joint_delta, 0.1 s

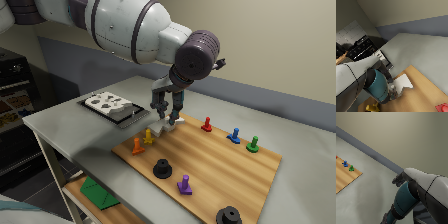R joints 10 66 83 126 80 -114 25, 383 -623 231, 1 0 -100, 94 -34 0, 119, tips 21 -14 152, 30 130 154, 6 130 155. L joints 147 3 -104 100 91 -107 152, 648 -141 51, 1 0 -100, -50 -87 0, 13, tips 22 -35 153, 23 -81 155, 9 -54 93. Torso joints 278. Camera 175 -281 362, 83 24 -51, 29 -96 3

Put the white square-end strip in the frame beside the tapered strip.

Rt500500500i500500500m500500500 L497499498501497501502501t500501500i500500500m500500499
